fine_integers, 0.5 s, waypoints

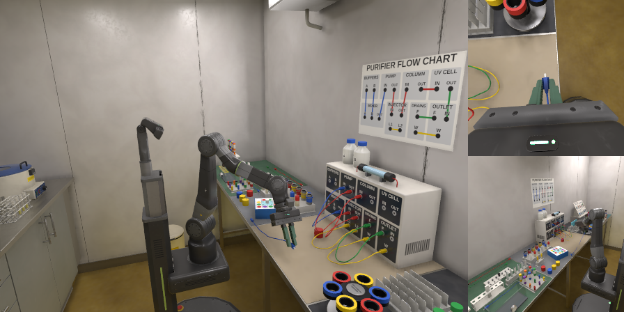R 340 -439 108, 1 -50 -87, -100 -1 0, 13. Base. Camera -112 -1289 683, 26 94 -23, 96 -28 -4
34034,-43857,10823,19444,-19178,5189,1269,0,0,0

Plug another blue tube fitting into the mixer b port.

40736,-44049,19504,23103,-15630,6114,0,16,2,1
